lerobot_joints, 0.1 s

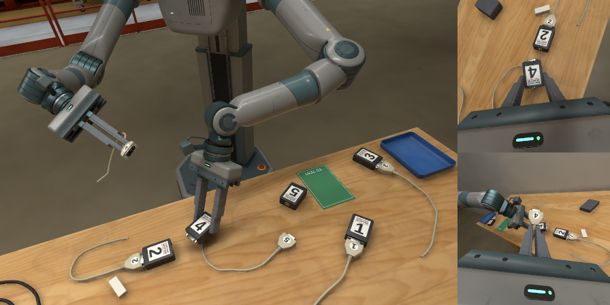R joints 53 4 -38 72 -98 69 -20, 709 169 227, 4 90 -44, 86 -25 -44, 7. L joints 54 52 -67 97 -132 64 26, 713 360 49, 48 -2 -87, -30 -94 -15, 49. Torso joints 755. Camera 1059 636 645, -66 -37 -65, -43 90 -7
{"right_j1.pos": 53.3, "right_j2.pos": 3.6, "right_j3.pos": -37.7, "right_j4.pos": 72.1, "right_j5.pos": -98.1, "right_j6.pos": 68.7, "right_j7.pos": -19.8, "right_grip.pos": 6, "left_j1.pos": 54.0, "left_j2.pos": 52.0, "left_j3.pos": -66.6, "left_j4.pos": 96.7, "left_j5.pos": -131.9, "left_j6.pos": 64.4, "left_j7.pos": 26.2, "left_grip.pos": 38, "t1.pos": 754.8}

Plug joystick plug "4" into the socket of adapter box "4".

{"right_j1.pos": 55.0, "right_j2.pos": 3.8, "right_j3.pos": -40.9, "right_j4.pos": 74.0, "right_j5.pos": -101.4, "right_j6.pos": 68.9, "right_j7.pos": -25.1, "right_grip.pos": 0, "left_j1.pos": 57.6, "left_j2.pos": 54.8, "left_j3.pos": -65.8, "left_j4.pos": 100.2, "left_j5.pos": -126.3, "left_j6.pos": 66.6, "left_j7.pos": 19.7, "left_grip.pos": 31, "t1.pos": 754.9}
